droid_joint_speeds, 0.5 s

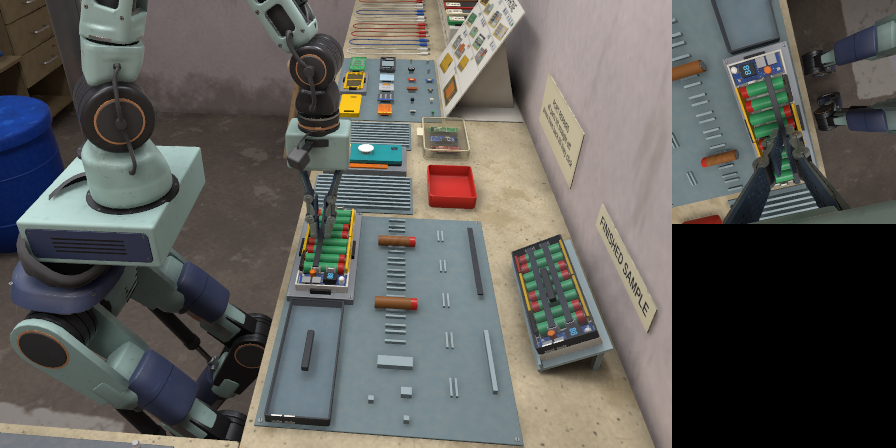R joints -31 11 -33 137 9 34 82, 345 -1 856, 0 -1 -100, -100 1 0, 8. Torso joints 283. Camera 439 -811 1421, -7 82 -57, 100 8 -1

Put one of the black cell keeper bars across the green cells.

[0.00, 0.01, 0.00, -0.01, 0.01, 0.01, -0.01, 0.83, 0.000]
